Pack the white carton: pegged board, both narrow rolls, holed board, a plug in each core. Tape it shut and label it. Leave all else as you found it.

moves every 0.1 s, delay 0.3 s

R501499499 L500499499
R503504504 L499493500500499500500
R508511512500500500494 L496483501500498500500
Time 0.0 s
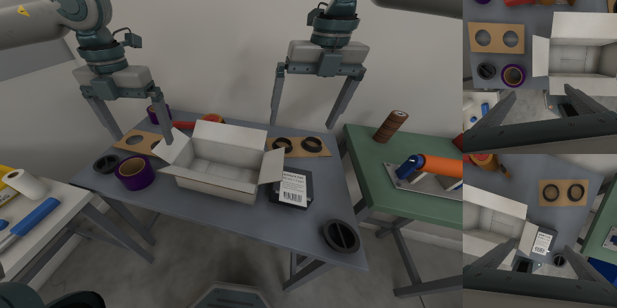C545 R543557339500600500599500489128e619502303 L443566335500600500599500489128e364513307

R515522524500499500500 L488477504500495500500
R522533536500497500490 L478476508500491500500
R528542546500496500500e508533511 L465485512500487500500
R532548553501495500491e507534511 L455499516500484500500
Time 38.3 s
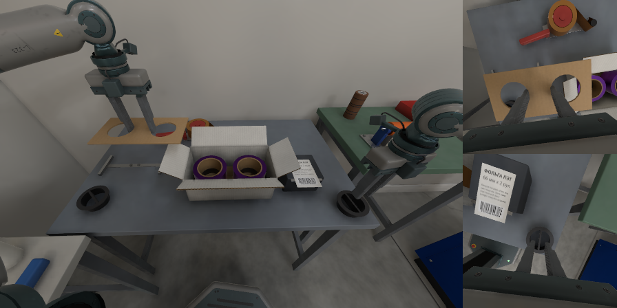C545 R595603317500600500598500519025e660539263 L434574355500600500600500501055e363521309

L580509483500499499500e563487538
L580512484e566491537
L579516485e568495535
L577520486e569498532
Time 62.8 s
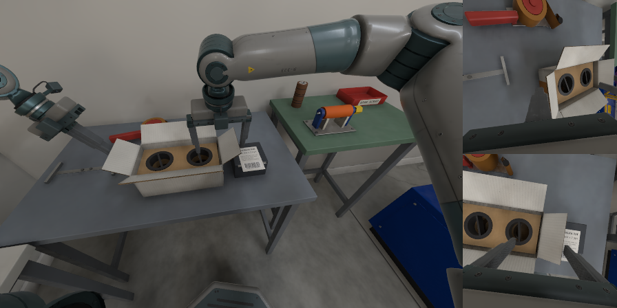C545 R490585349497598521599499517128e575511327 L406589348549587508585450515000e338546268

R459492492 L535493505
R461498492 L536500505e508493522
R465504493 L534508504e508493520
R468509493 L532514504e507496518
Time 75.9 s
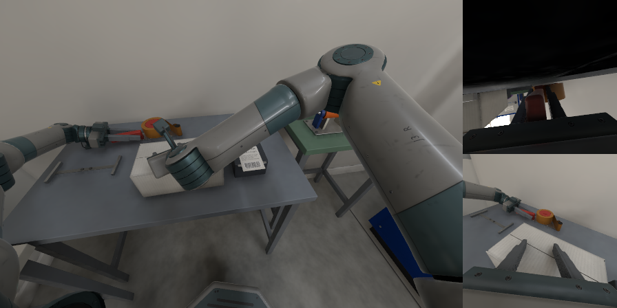C545 R448590350451552570582500557069e555526332 L394615404591528532467500594022e359567306

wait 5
L500488499
L502478499
L509465496
L520457492e484476484
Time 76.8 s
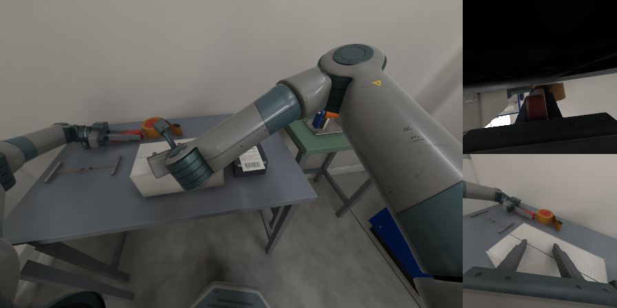C545 R448590350451552570582500557069e555526332 L394615404591528532467500594022e359567306

L534450487
L547446482502501499500
L558445479504501501500
L563447476506502504500
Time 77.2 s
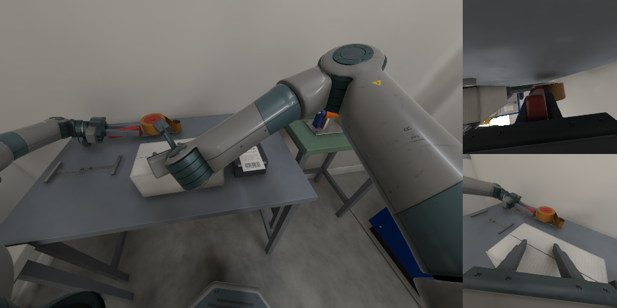C545 R448590350451552570582500557069e555526332 L397606403590529532466500594022e353559300

L566450476510503510500
L567452475514504515500
L567454475518506520500e496471491
L567455475520507523500
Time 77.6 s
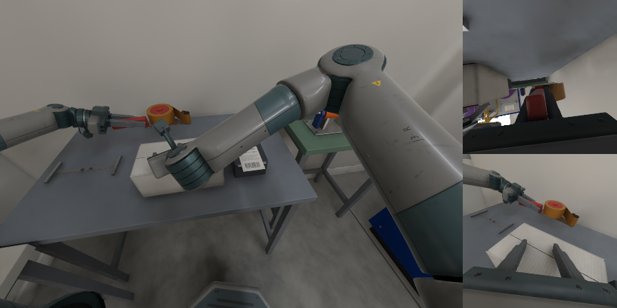C545 R448590350451552570582500557069e555526332 L414591398589532533467496594022e347551291

L568456475520509525500
L568457475521511527500
L568458474521513528500
L568459475521515529500e529445530
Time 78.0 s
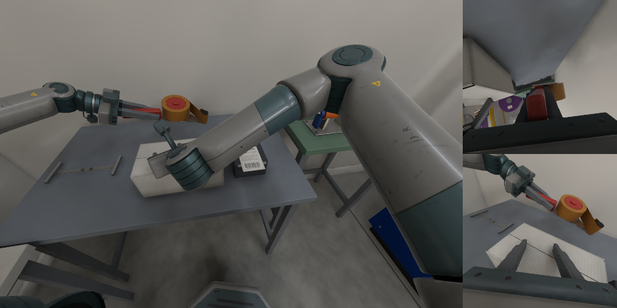C545 R448590350451552570582500557069e555526332 L435578390582546535476473593022e346542289

L567461474520517530500e538438534
L567462474519519532500e549431537
L566463474517521534500e561429540
L566465474516523536500
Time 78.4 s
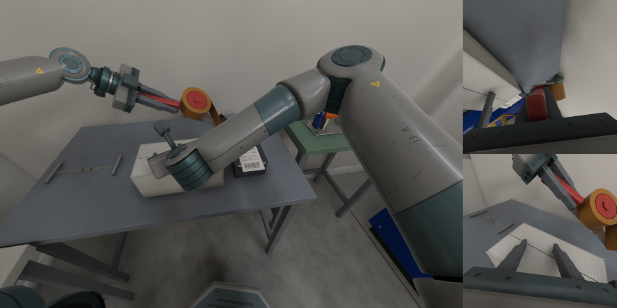C545 R448590350451552570582500557069e555526332 L453568384570561536497453588022e351531295

L566466474515525537500
L565468473513527538500
L563471474510530539500
L559475475507531539500e607444521
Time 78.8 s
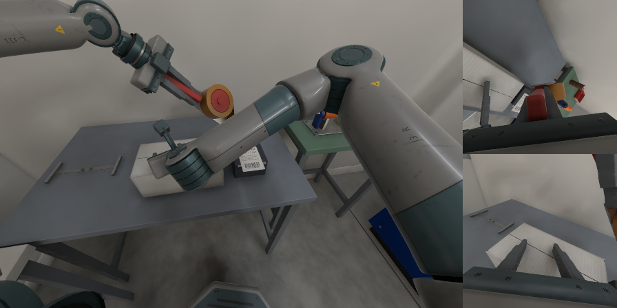C545 R448590350451552570582500557069e554526332 L474557376551578535535444575022e368508307

L552482477503531537500
L543489480501530534500
L530499484499526528500
L517509489498520522500
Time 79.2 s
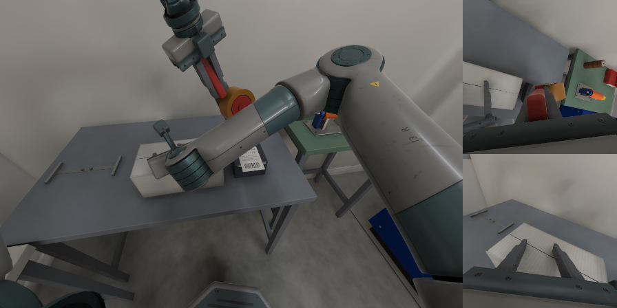C545 R447590350451552570582500557069e554526332 L493548368524591532577462551022e397487317

L505519493499513514500
L497526496
L493530497500503503500
L491529497e498510508
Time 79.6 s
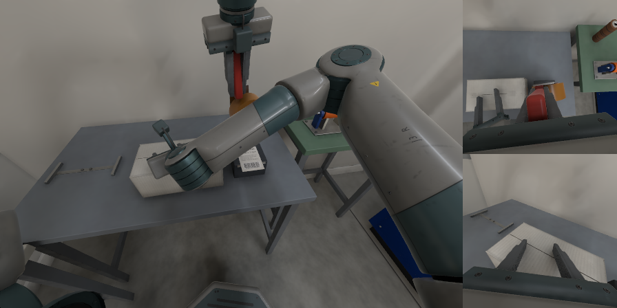C545 R447590350451552570582500557069e553526332 L504548363499596528597494523022e424480321

L488523496
L486514495
L484506495
L485501495
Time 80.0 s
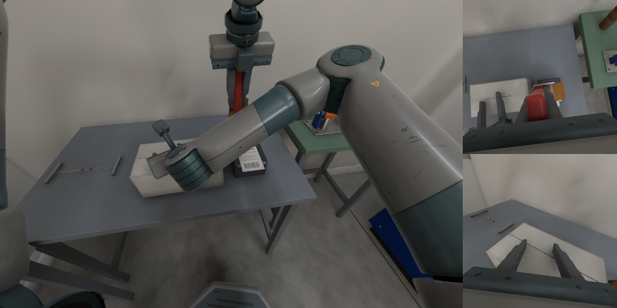C545 R447590350451552570582500557069e554526332 L503556362496596528598499519022e424482323

L489499496
L492498497499499502500
hold
hold
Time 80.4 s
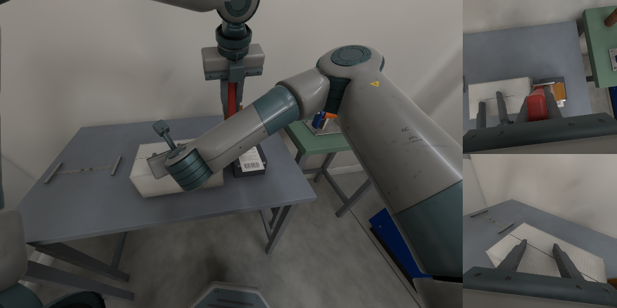C545 R447590350451552570582500557069e553526332 L499560361498596528598497519022e419483322

hold
L496495499
L496492499
L496486499
L496483498
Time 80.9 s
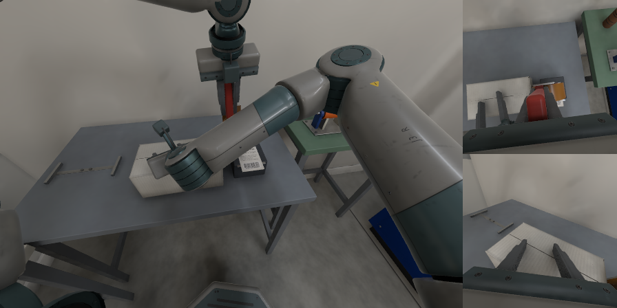C545 R447590350451552570582500557069e553526332 L498560361500596528598495519022e416484322

L496480498
L496480498
L497480499
L499482499
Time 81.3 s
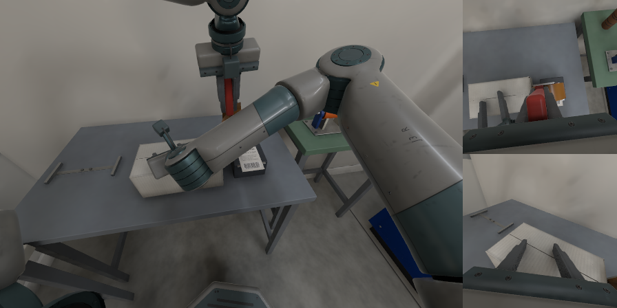C545 R447590350451552570582500557069e553526332 L498556361500596528598495519022e416483321

L500483499
L500485499e517491496
L498486498500500503500e511492496
L495488498
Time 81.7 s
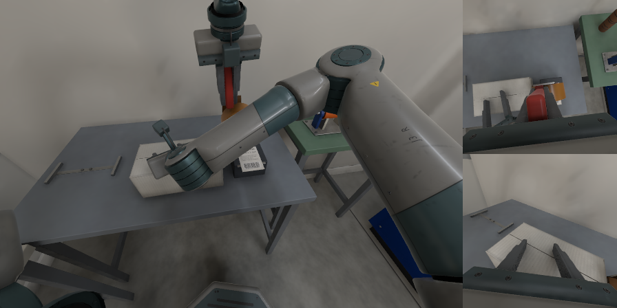C545 R447590350451552570582500557069e553526332 L498552361500596528598495520022e416481320

L491491497500500499500
L488494497501500497500
L486497496501500497500
L484500496501500497500
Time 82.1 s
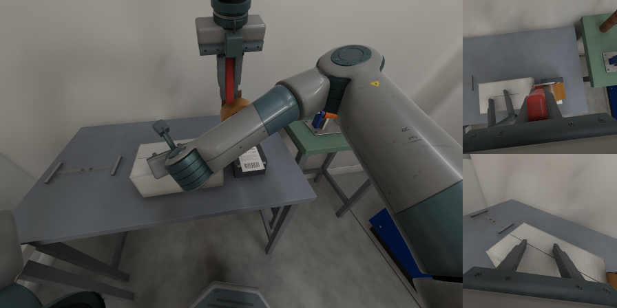C545 R447590350451552570582500557069e553526332 L497547361496596527598498520022e418479318

L482501495500500498500
L479502495500500498500
L482502496
L488503497
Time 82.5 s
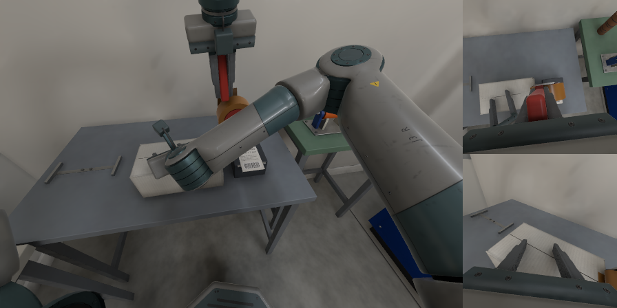C545 R447590350451552570582500557069e554526332 L494546360501596529598493519022e412480317

hold
hold
hold
hold
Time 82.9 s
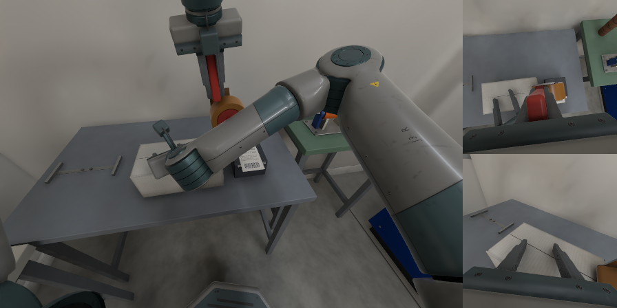C545 R447590350451552570582500557069e554526332 L489546359503596529598491519022e405481316

R504496494498500499500
R509491489496500497500 L498502499
R518490479490500493500 L489502497500500498500
R526491470484499489500 L477502494501500495500e469509491
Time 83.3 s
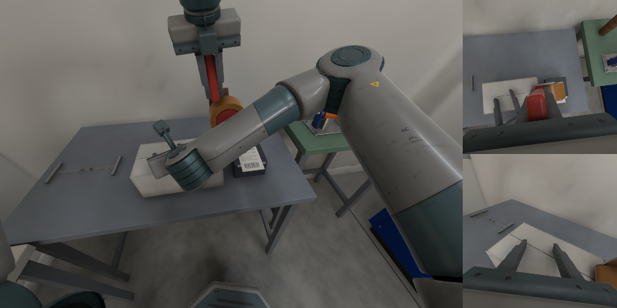C545 R447590350451552570582500557069e554526332 L488546359503596529598491519022e405481316

R533495461478499485500 L465501491501500492500e451515485
R535496458476499483500 L456502490502500490500e440521479
R531497461478499485500 L450502489502500489500
R525497469483499488500 L447503488502500488500
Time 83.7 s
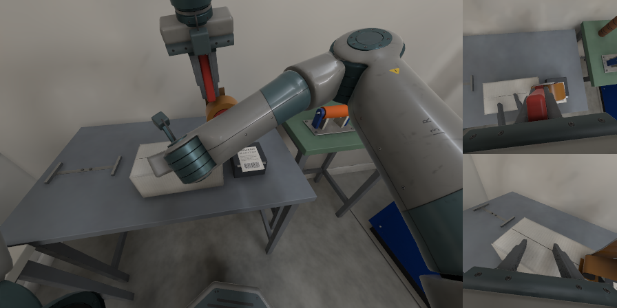C545 R454588342457566562582500557069e558517330 L483546358507595530597487519022e397483313

R516498479489499492500 L445504488502500488500
L444504487502500488500
R504499495497500498500 L443505487502500489500e437546460
L443506487502500489500e441550457
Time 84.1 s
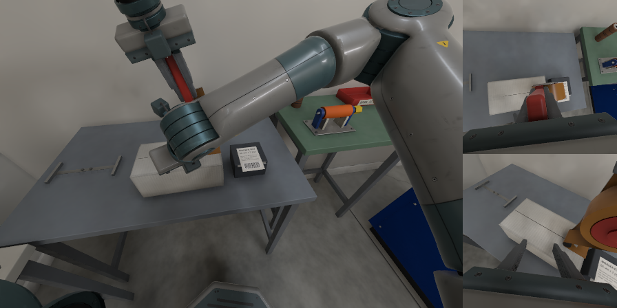C545 R462587333466581548581500558069e561509327 L469546356518593532595475519022e381489306

L443507487502500489500e446552454
R502499500499500499500 L443507487502500489500e450557453
R505500507496500497500 L443508487502500489500e456557451
R508499517492500494500 L443509487502499489500
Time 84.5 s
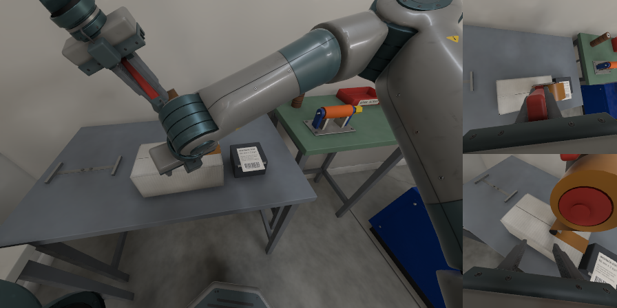C545 R464587331468584545581500558069e562508327 L452547352531589535591462518022e360504294

R513499528487500490500 L444510487502499489500
R516498536482499487500 L444511487502500489500
R518497540480499486500 L445511488502500489500
R518496539479499486500 L445512488502500490500
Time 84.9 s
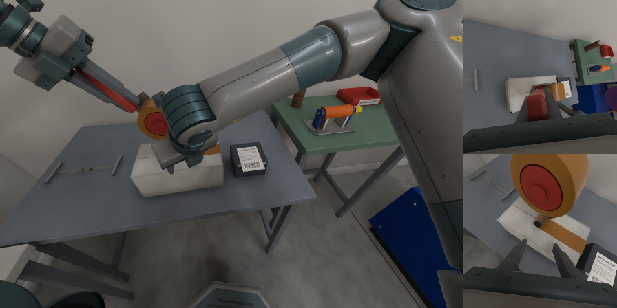C545 R465587334472587540581499558069e564508327 L434548349543582537584449517022e344522278

R515500532482499489500 L448512488502500491500
R512504524487499492500 L451512489501500492500
R507510514492499495500 L456511490501500493500
R504515507 L461511491501500494500
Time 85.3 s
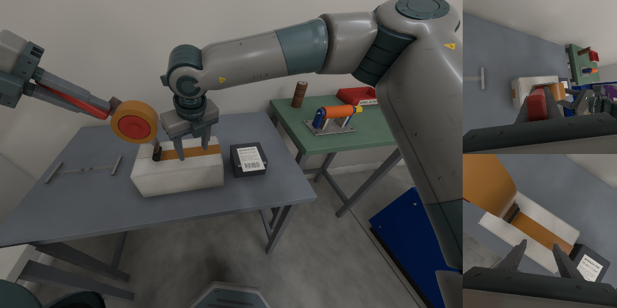C545 R470587347486597521581500559069e565510328 L417551345555574539576436515022e336541262

R502516502 L467510492501499496500e500525481
R502514500 L472508493501500497500
R501509500 L476505494500500499500
L479502495500500500500
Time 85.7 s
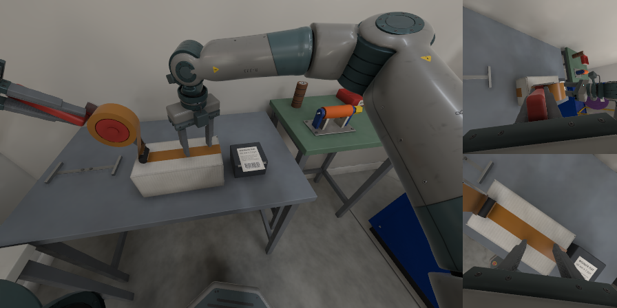C545 R472591352491599511580501560069e562516330 L403554342564565541567427513022e335556248

L481502495
L484502496
L488504497500500501500
L493503498
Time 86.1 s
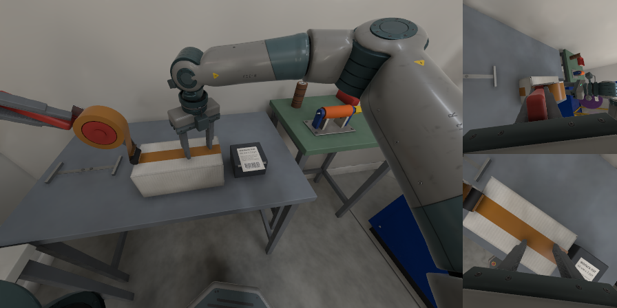C545 R472592352491599511580500560069e562517330 L396555341566563541564425513022e335560245

L496506498
L499507499
hold
hold
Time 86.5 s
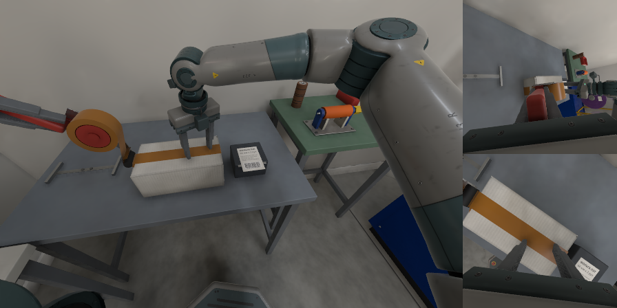C545 R472592352492599511580500560069e562517330 L392557340564565541566426513022e335561244

hold
hold
hold
hold
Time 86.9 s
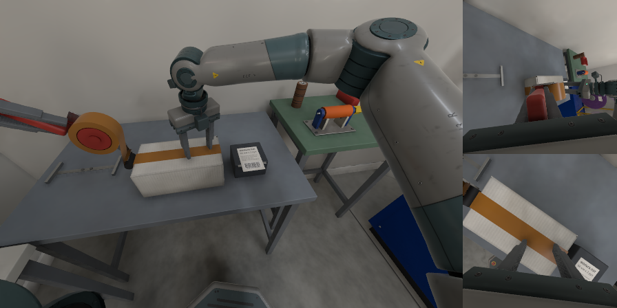C545 R472592352492599511580500560069e562517330 L392559340564565541566426513022e335562243

L502498499
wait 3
L504498500
L507498500
L510498500
L510499500500500498500
L509501501
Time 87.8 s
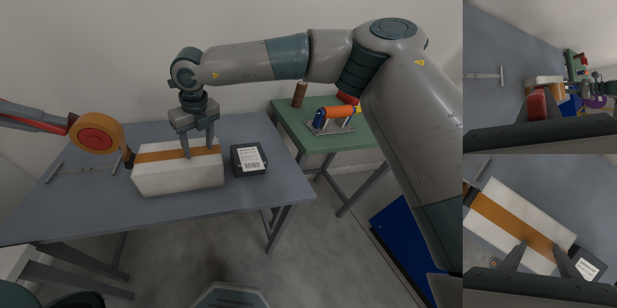C545 R472592352492599511580500560069e562517330 L392559340564565541566426513022e335562243

L507504500
L506508500
L505511500
L505513499
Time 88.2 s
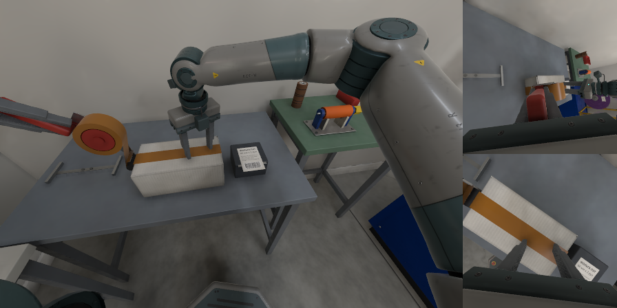C545 R473592352492599511580500560069e562517330 L394560341562567541568428514022e335561244

L505514499
L505513499e502513492
L506510500
L507504500501500496500
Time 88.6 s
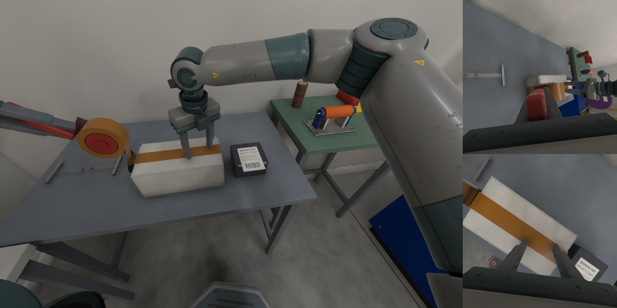C545 R473592352492599511580500560069e562517330 L394564341562567541569428514022e335562243

L510498501500500498500
L514492501500500502500
L518488502499500505500
L519487502499500506500
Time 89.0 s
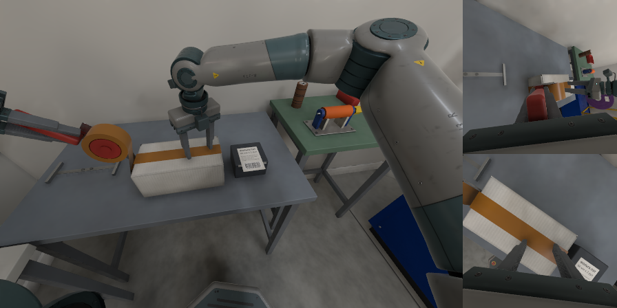C545 R473592352492599511580500560069e562517330 L394568341561568540569429514022e335563242

L518488502499500506500
L514491501
L510494501500499499500
L507496500
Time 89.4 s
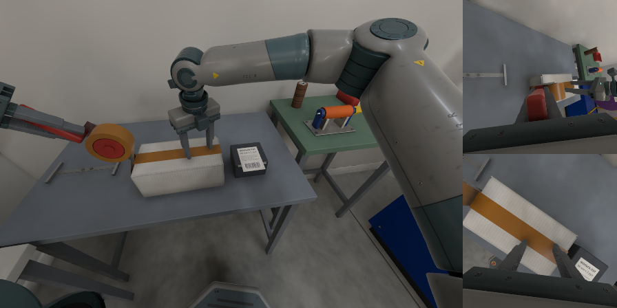C545 R473592352492599511580500560069e562517330 L398566341555574539575436515022e335558246

hold
hold
hold
L501491499501500495500
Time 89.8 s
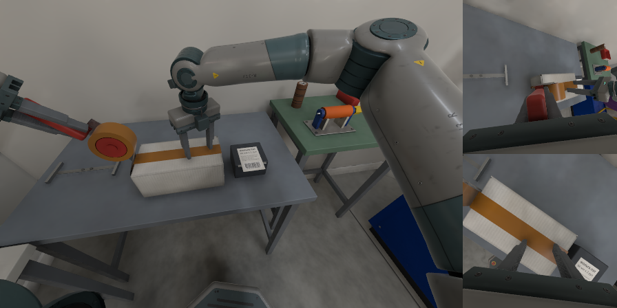C545 R473592352492599511580500560069e562517330 L400564342550578538579441516022e335554250

L496484498501500496500
L493472497
R501501499 L491463497501499496500
R502492499 L492458498500499497500
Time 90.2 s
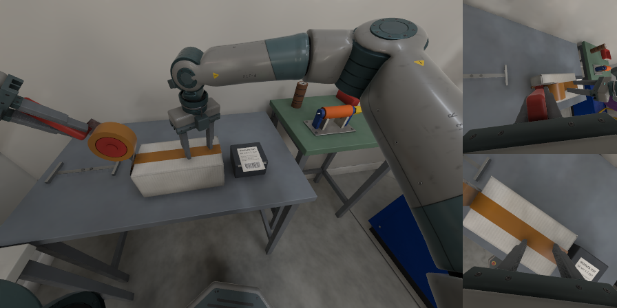C545 R473592352492599511580500560069e562517330 L400564342550578538579441516022e335554250

R503481499501503500500 L494457501499498497500
R506472498504512499500 L497464508496494492500
R510468496507523499500e496465487 L499474516492489486500
R515471494510535499500 L499488530486482478500
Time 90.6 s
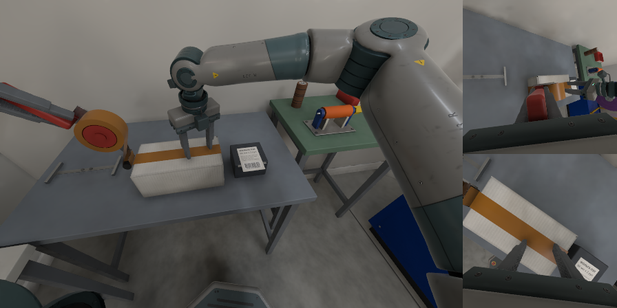C545 R473592352492599511580500560069e562517330 L397553341553576538577438516022e335552251

R519477494513542500500 L500500542481478473500
R523483494515546501500 L500512554477475469500
R525488493516547503500 L500523561474475467500
R527493492518547505500 L499532564472475467500
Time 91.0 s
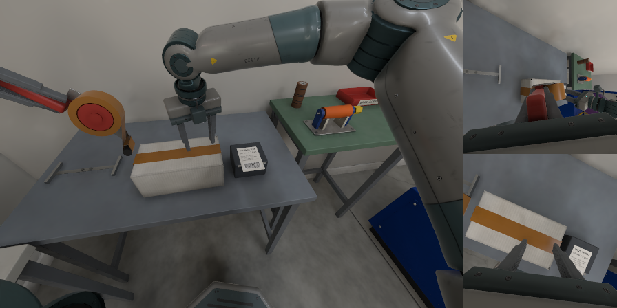C545 R476583351497598520593496537069e562508327 L396546347559571538564430532022e335548255

R528496491519547506500e487468481 L498538565470476467500
R529500490521546508500 L498544564469478468500e511487539
R530503489522545510497 L498549562469481469500e515486548
R531507489524544512497 L497554559470483471500e518492553
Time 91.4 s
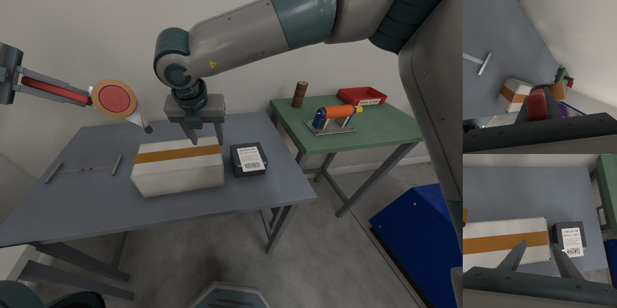C545 R483580349508593536599497487069e560496321 L396553366573558536526428564022e336544261

R532509488525543514500 L497557556471485473500e523497560
R532511487527541516500 L497561550471487475500e527507563
R533514486528540517500 L498565545473489476500e531519565
R535516486529538519500 L499569538475491479500
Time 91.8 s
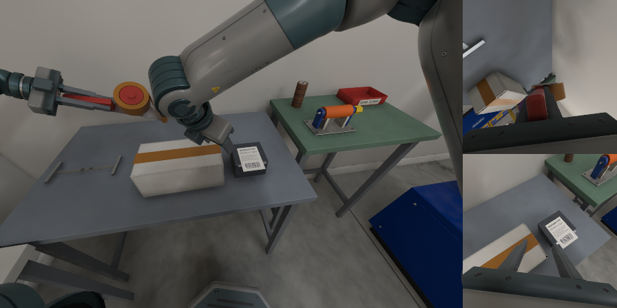C545 R492581346520584551581515444066e556487315 L395568385583544534490452587022e340540275

R535517485529536520500 L500571531478493481500
R535516485528531519500 L501567521484495486500
R533515485525527517500 L502560512489497491500
R529511486519519513500 L502549505495498495500
